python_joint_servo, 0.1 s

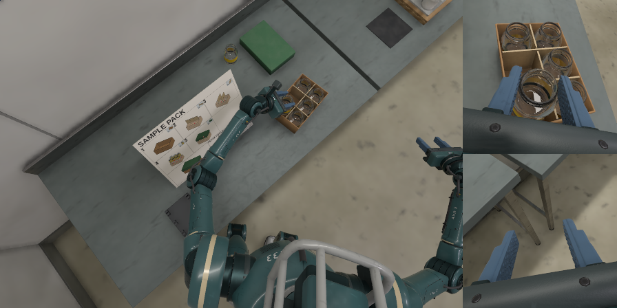R joints 24 57 -7 84 -112 57 -15, 585 -480 170, 75 14 -65, 21 -98 2, 55. L joints 51 16 -37 67 -114 54 -32, 667 43 145, 50 -66 -56, -79 -61 1, 43. Torso joints 460. Base. Camera 202 185 1121, 21 4 -98, 18 -98 0
right.servo_j([0.421, 0.998, -0.125, 1.473, -1.958, 0.992, -0.267])
right.gripper.move(0.055)
left.servo_j([0.883, 0.273, -0.649, 1.175, -1.995, 0.941, -0.551])
left.gripper.move(0.043)
torso.move(0.460)
base.move(0.000, 0.000, 0.000)

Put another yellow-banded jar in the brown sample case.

left.servo_j([0.854, 0.268, -0.654, 1.145, -1.984, 0.905, -0.596])
left.gripper.move(0.034)
